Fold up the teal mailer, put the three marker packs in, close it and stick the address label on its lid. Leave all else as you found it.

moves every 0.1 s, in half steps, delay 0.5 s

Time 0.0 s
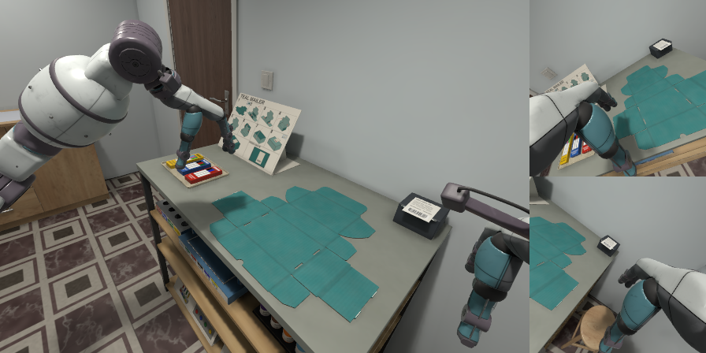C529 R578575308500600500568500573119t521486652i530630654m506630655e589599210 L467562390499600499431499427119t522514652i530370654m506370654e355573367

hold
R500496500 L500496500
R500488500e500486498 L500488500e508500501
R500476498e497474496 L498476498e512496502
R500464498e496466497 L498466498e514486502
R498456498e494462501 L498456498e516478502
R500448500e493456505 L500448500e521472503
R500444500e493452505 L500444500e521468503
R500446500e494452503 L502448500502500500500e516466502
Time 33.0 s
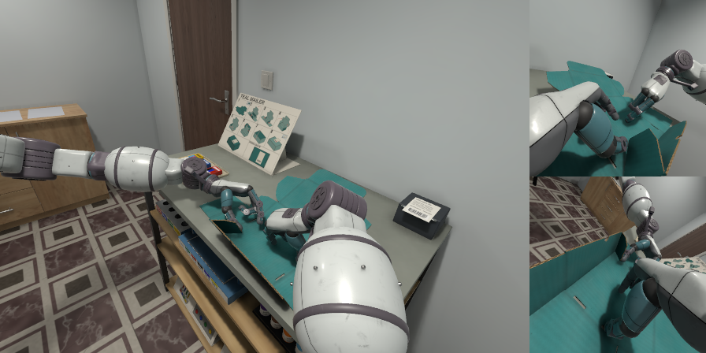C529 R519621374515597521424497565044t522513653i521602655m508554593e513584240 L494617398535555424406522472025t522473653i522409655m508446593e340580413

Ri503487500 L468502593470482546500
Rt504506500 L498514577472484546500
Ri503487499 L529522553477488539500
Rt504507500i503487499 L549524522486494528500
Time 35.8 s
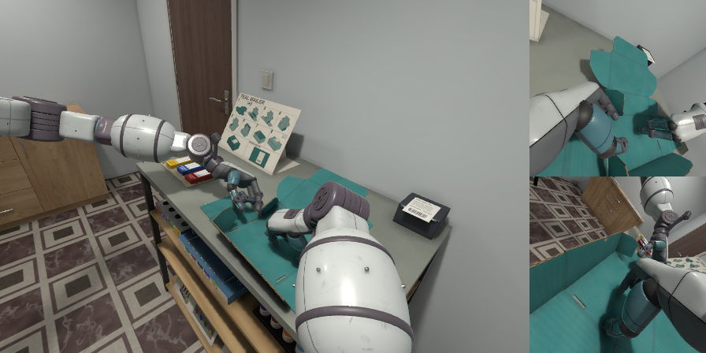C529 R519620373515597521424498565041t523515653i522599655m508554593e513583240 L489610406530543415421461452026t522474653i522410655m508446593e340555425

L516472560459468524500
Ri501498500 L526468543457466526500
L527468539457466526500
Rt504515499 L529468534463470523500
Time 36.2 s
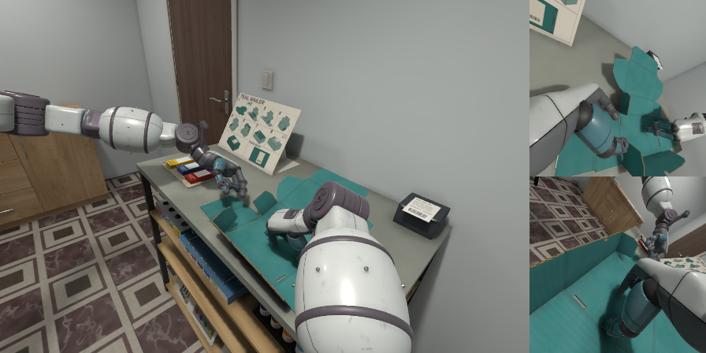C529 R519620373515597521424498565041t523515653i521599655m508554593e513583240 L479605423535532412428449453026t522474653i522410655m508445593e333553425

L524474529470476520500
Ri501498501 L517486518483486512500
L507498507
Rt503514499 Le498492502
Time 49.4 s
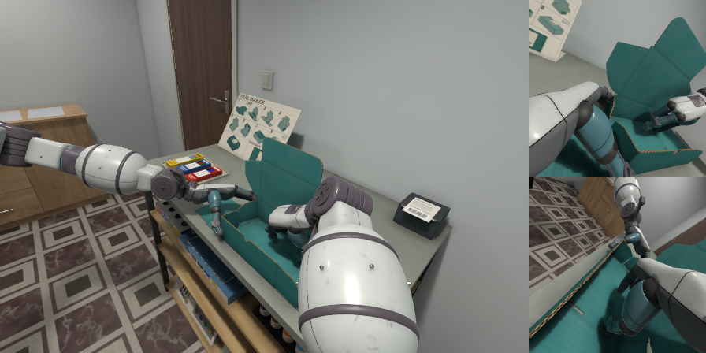C529 R520614369511597519428494569035t525522653i523599655m508554593e515582236 L489617397563544436427504432119t518522646i530361646m507363650e324572416

R579506411500506516500e503482445 L520504517t500488504i500508503m499513503
R570506418500504512500e504480453 L518504514
R559504430499504510500 L513504510
R535506457 L507504507
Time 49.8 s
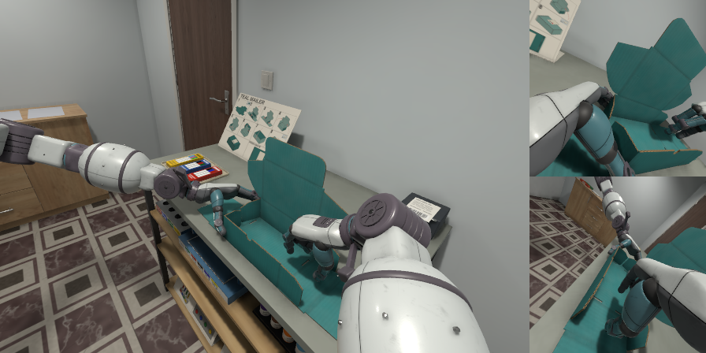C529 R531611350495598518435483574043t522514653i521602655m508554593e515580221 L492617398563544436427504432119t518521647i530362646m507363651e327569418

hold
Lt499486504m499511502
hold
R500502502500500500500
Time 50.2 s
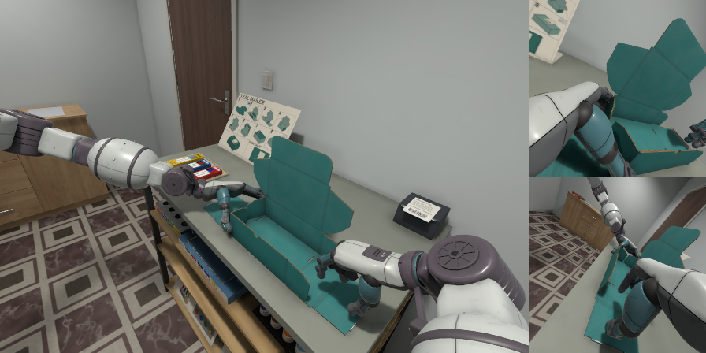C529 R545612333486597519440476576044t522514653i521602655m508554593e515577211 L495617401563544436427504432119t519523647i530363647m507364652e333564421

R500502500
hold
hold
R480504483504502503500t500503500i500499500
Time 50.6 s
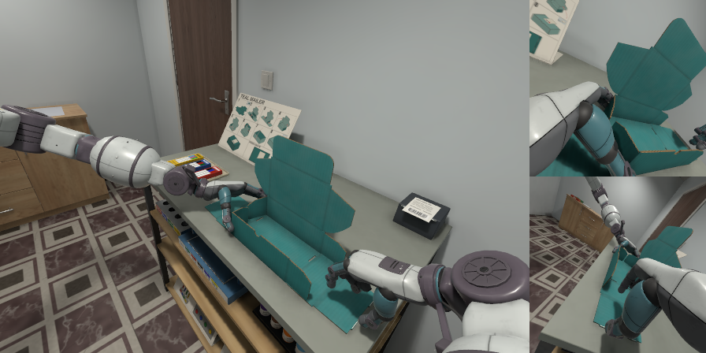C529 R547612331485597519440476576044t522514653i521602655m508554593e515577210 L496617401563544436427504432119t519523647i530363647m507364652e333563421

R455508464509502507500t500506500i500495500
R435514454511502511500t500509500i500492500
R431512467514502512500t500505500i501490500
R436512503514502512500t500503500i501495500
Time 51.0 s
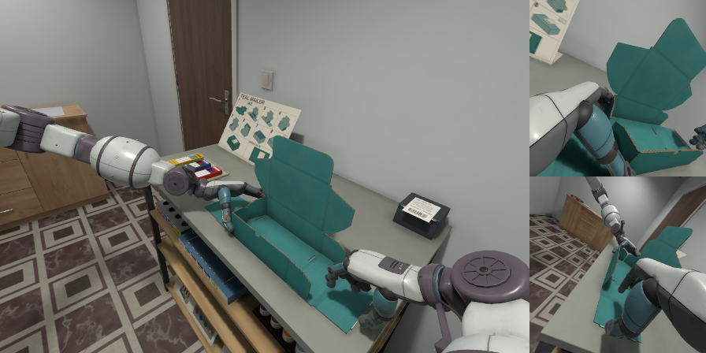C529 R547612331485597519440476576044t522514653i521602655m508554593e515577210 L496617401563544436427504432119t519523647i530362647m507364652e333563422

R451510539513500510500t500503500i501496500e483528506
R486508562509500507500i500498500
R523506568505500505500t500503500
R538504574t500505499i500493499m500500499
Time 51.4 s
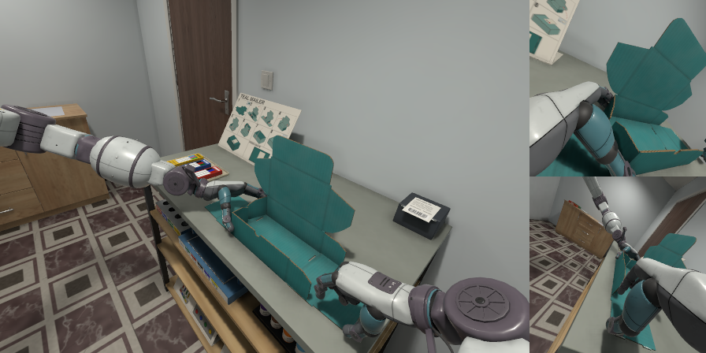C529 R535614324480594527443467575033t522521653i522594655m508554593e509580197 L496617401563544436427504432119t519522647i530362647m507364652e333563421

R532504576t501512498i501486497m500499496
R507502580t501516497i502484497
R480502575t500497501i499508501m500500501
R458502564t499491502i497516503e497508537
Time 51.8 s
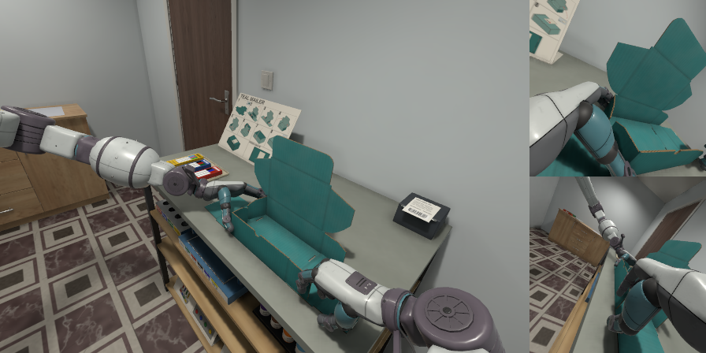C529 R531615335475591533446458573028t521524653i522591655m508554593e508585204 L496617401563544436427504432119t519522647i530362647m507364652e333563421

R450500547i497519503e494508517
R447500527i498514501e492510501
R455502510502500500500e491512491
R498500502
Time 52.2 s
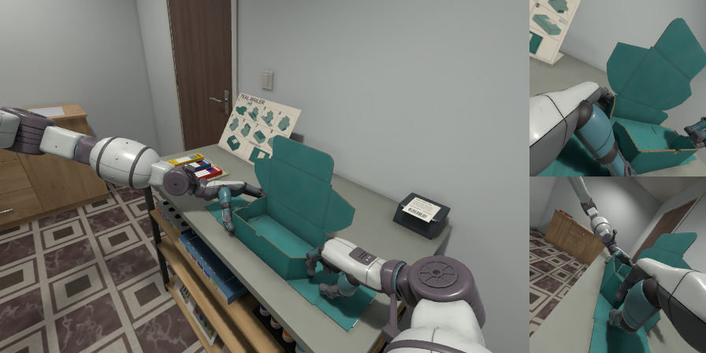C529 R533616351474591533446458573009t522536651i524577652m508553590e510588220 L496617402563544436427504431119t520522647i531362647m508364652e333564421

R550498497504502497500i500499500
R592498478507504493500i500495500
R609502453508506487500i501494500
R619502440512508482500i501495500
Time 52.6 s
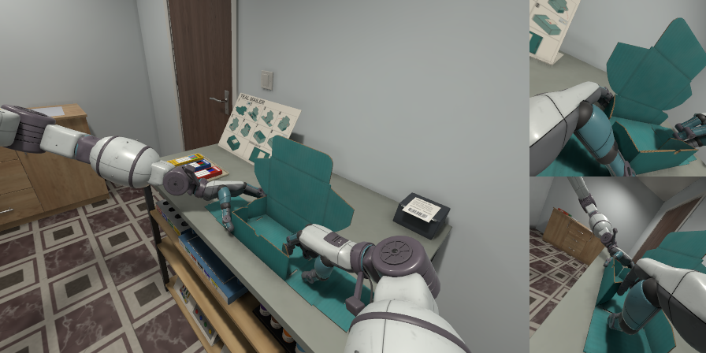C529 R523616357475591533446458573029t521526653i521597655m508554592e508589222 L495617402563544436427504432119t519522647i531362647m507363652e333563422

R620500448516508482500e509482479
R620502478520504481500i500498500e512486515
R615504515522502483500e515490552
R576508556518502485500
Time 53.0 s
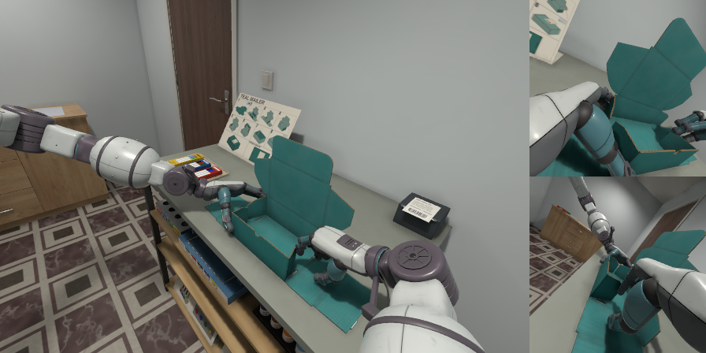C529 R538615353480590538445458572028t521526653i521594655m508554592e510587221 L496617402563544436427504432119t519522647i531362647m508363652e333563422

R530506575515504488500
R473502556511504490500 L500502500
R432502519507502495500
R411502486504504499500
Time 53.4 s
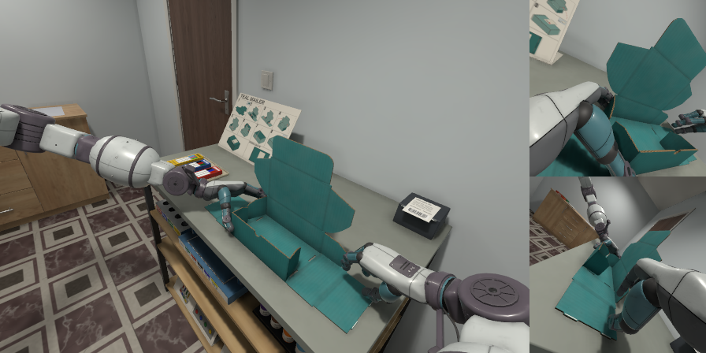C529 R563615348492586551442454568026t521526653i522591655m508554592e512585223 L496617401563544436427504432119t519522647i530362647m507363652e333563421

R410500474500506502500
R406500490492510501500e479512430
R406498521486512502500i500500499e492500457
R421496547488512504500e497500494
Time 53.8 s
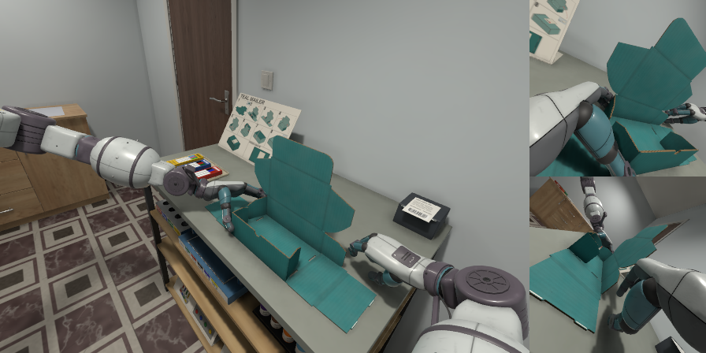C529 R561616359497582558441452565026t521526653i522591655m508554592e510589228 L496617402563544436427504432119t519522647i531362647m508363652e333563421

R439502561493512507500e497508521
R461504568497514506500i499508501
R484502559497512504500i499507501
R498496516491500507500
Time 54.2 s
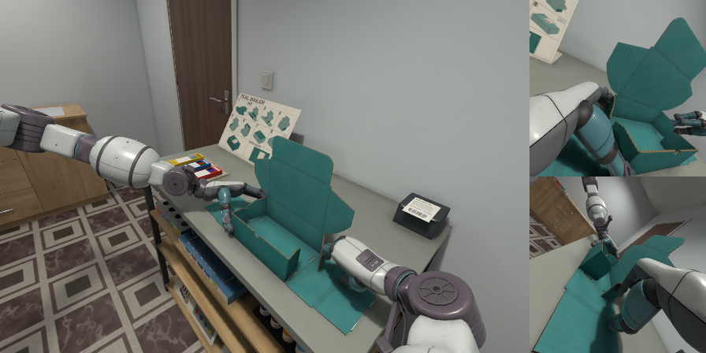C529 R543616357501584554446456572025t521526653i522589655m508554592e505592215 L495617401562544436427504432119t518522647i530362647m507363652e333562422

R504494473483484510500i499504501
R525492442473478510500
R545490431467476506500
R558490418456480500500i500499500
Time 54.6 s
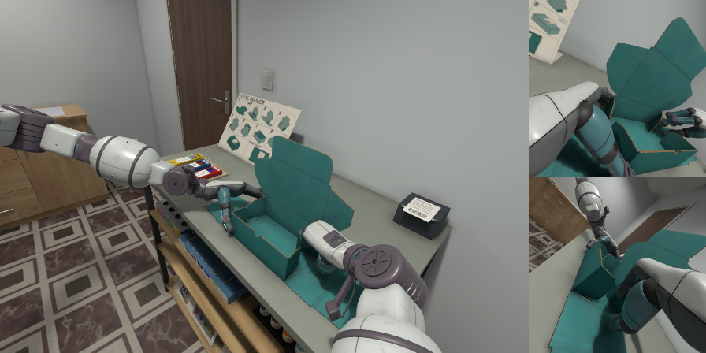C529 R535616369503587550455457578025t521526653i522589654m508554592e505593220 L496617401563544436427504432119t519522647i530362647m507363652e333563421

R559492409449484495500i500497500
R553498410452492488500
R540510422462496485500e528448482
R525522444472498486500
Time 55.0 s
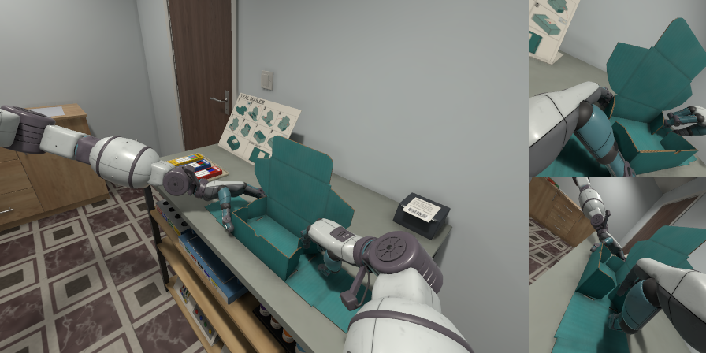C529 R538615359493594534447467578027t521526653i522593655m508554592e511585222 L496617401563544436427504432119t519522647i531362647m507363652e333563421

R514526468480498489500
R506532487489500493500
R503530496496500497500
R502520498498500498500
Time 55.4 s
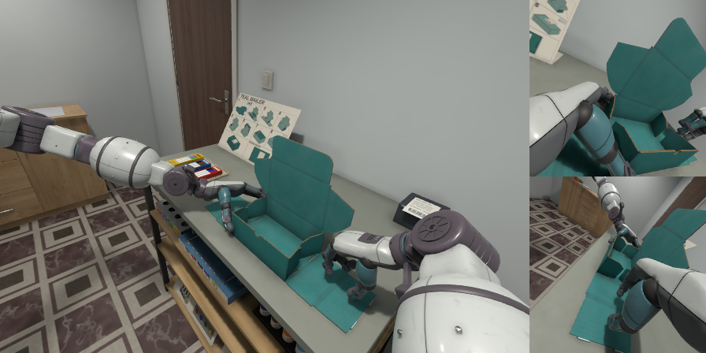C529 R549615340498600504441496580026t521526653i522591655m508554592e519573221 L496617402563544436427504432119t519522647i531362647m508363652e333563421

hold
hold
Rt500502500i500498500 L507490491503502506500e487544480
Rt500503499i500496499 L507478493507500509500e479572462
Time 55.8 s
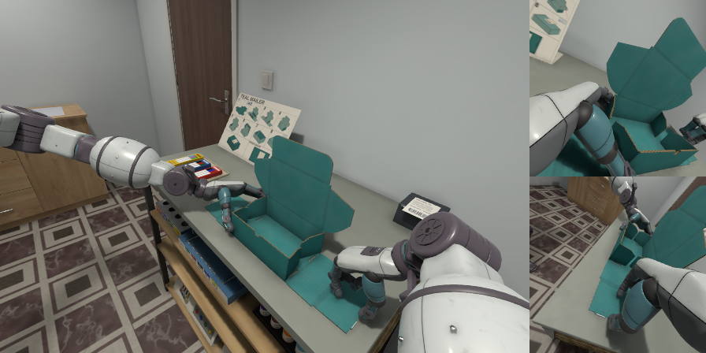C529 R551620336504600495440506580026t521526653i522590655m508554592e520572220 L496617401563544436427504432119t519522647i531362647m507363652e333563421

Rt500507499i501492499m500500498 L505472493510500511500e485564466
R502516498t501511498i502489498m500500496 L507468495510500511500
Rt501511498i502487498 L509464495512500513500
Rt500495501i500502501m500500503 L516448486519500520500
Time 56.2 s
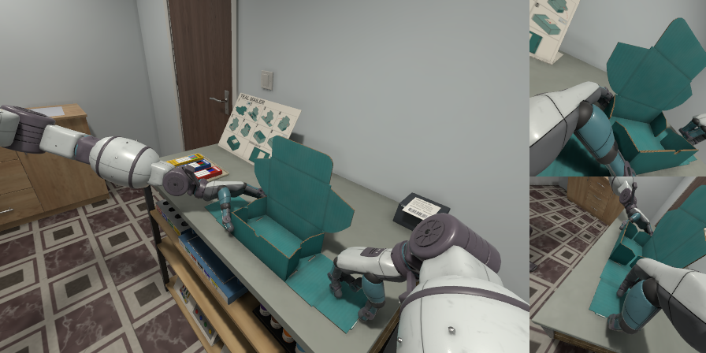C529 R551620336504600496440506580025t521526653i522590655m508554592e520572220 L496616401562545436427504432119t518522647i530362647m507363652e333566420

Rm500500503 L525424476528500529500
Ri498509502m500500503 L534410465535500534500
Ri499509501m500501501 L541414458537500535500e595454530
Ri499509501 L546420453537500535500e615446527
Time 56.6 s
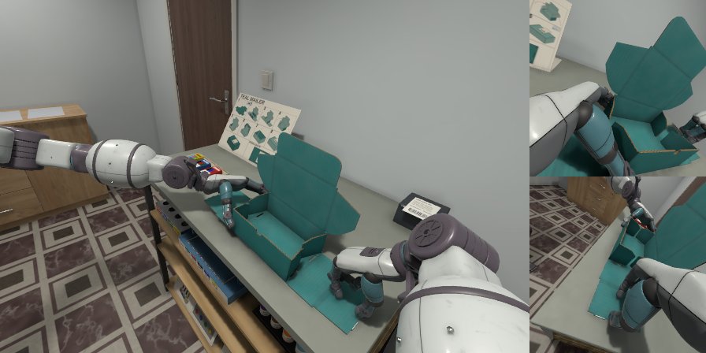C529 R551620336504600496440506580011t522537651i523583653m508554589e520572220 L497611400559554440427504432119t518522647i530362647m507363652e331575415

L552426449537500535500t502487504i500509503e632444519
Ri499509501 L555432442537500535500e646442509
Ri498509502 L558440438537500535500e657438497
Ri498510502 L562450435537500535500e665434484
